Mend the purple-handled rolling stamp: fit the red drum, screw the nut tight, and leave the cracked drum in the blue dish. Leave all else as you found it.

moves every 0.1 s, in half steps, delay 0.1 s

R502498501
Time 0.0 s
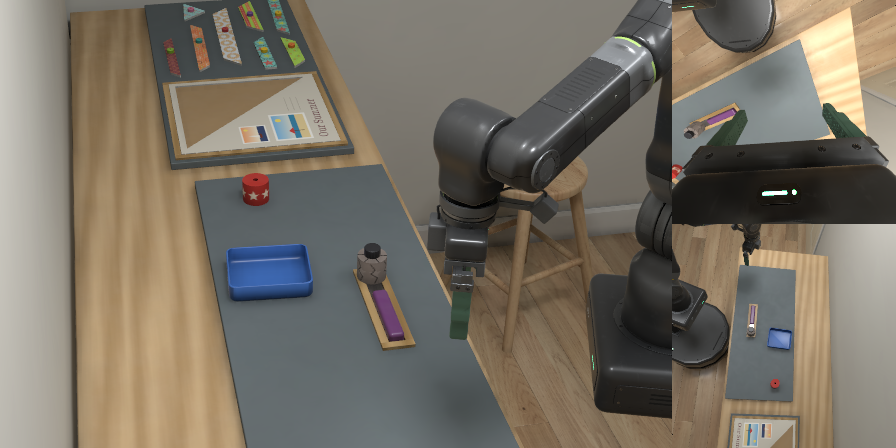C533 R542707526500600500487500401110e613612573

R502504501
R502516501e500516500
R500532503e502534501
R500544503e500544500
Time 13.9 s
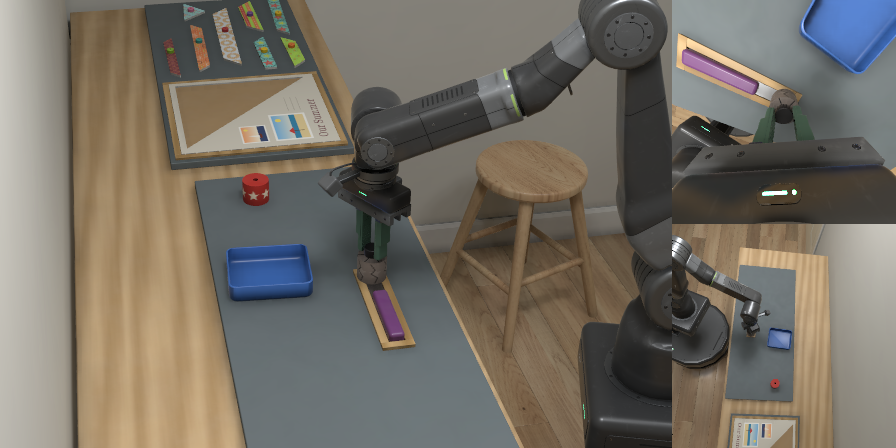C533 R518745612500600501431500572025e596640593

R503500500500412500500
R503500500498392499500
R502500501498388499500
R502500501500386500500
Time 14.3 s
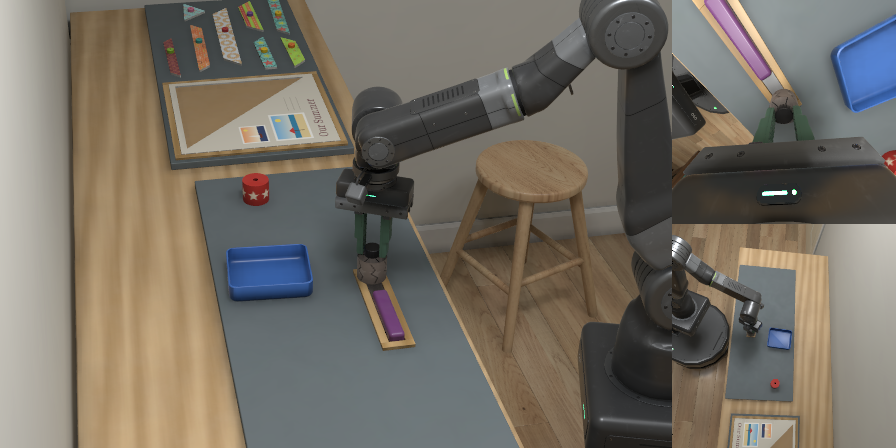C533 R518745612500600500401500517025e597640593

R502500501501386498500
R502500501501386498500
R502500501501386498500
R503500500500386500500
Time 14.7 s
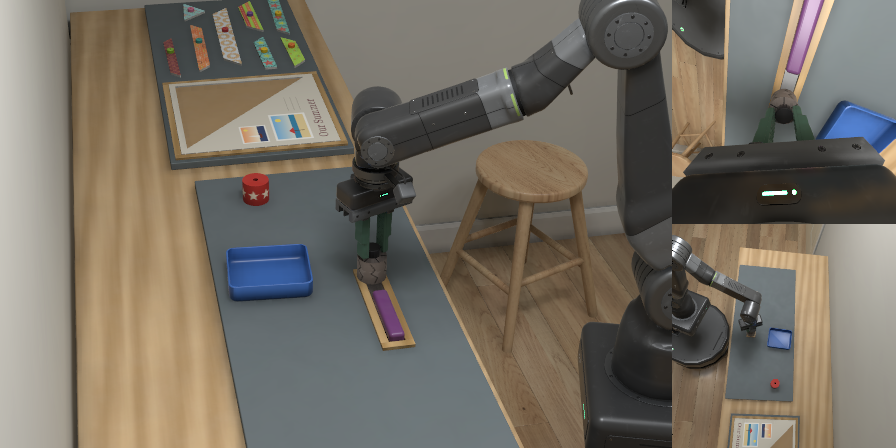C533 R519745612500600500422500438025e596640593

R503500500500386500500
R500500500501386498500
R500500500501386498500
R500500500501386498500
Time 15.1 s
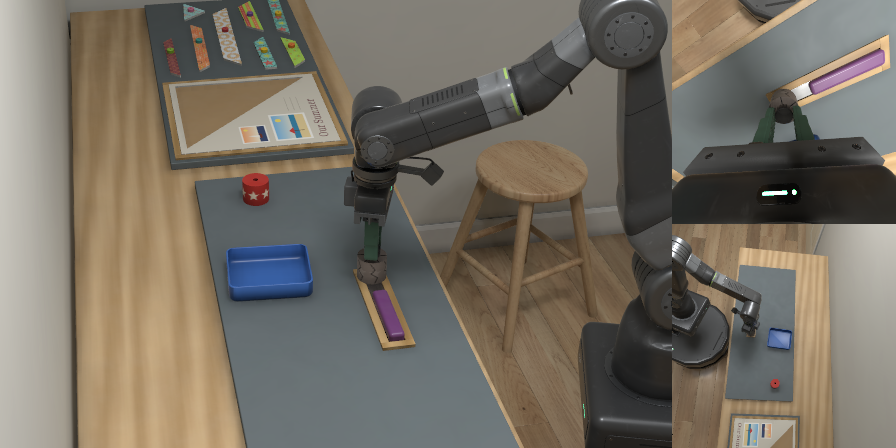C533 R519745612501600500494500400025e596640593

R503500500502386501500
R503500500502386501500
R501500498502388501500
R501500498501388498500
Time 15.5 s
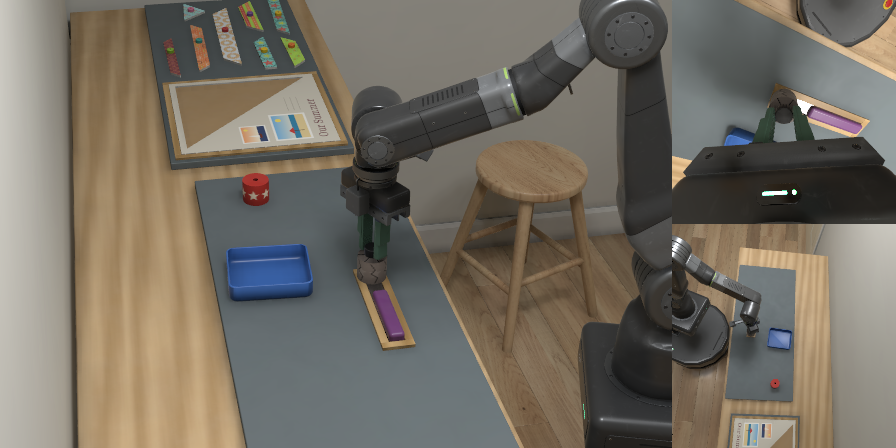C533 R519745612500600500577500436025e597640593

R501500498501386498500
R501500498500386500500
R501500498500386500500
R501500498500386500500
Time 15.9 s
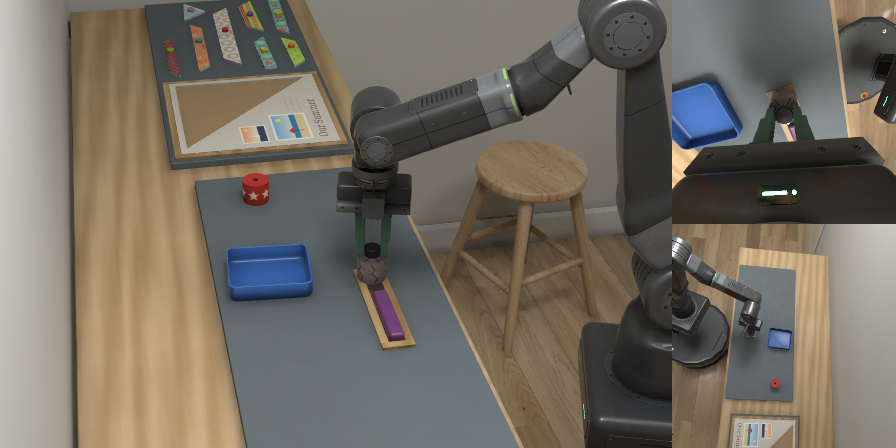C533 R518745612501600501599499514025e596640593

R503500500500386500500
R503500500500386500500
R503500500500394500500
R503500500500434500500
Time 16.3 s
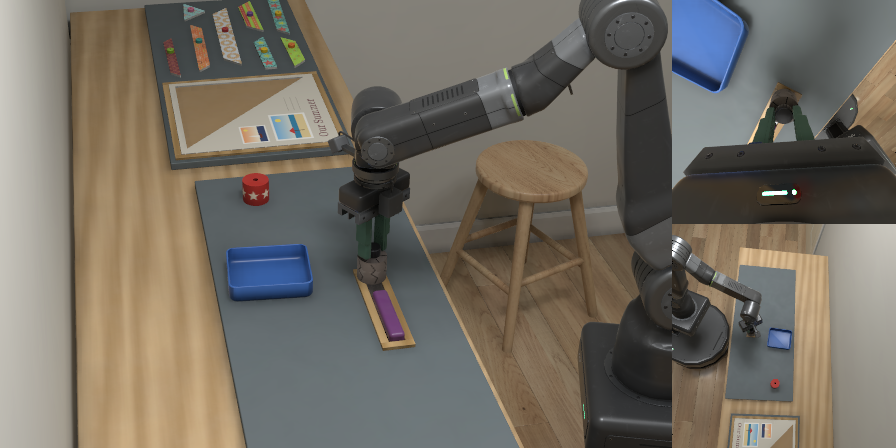C533 R518745612500600501564500577025e597640593

R503500500500476500500
hold
hold
R503500500500500500511
hold
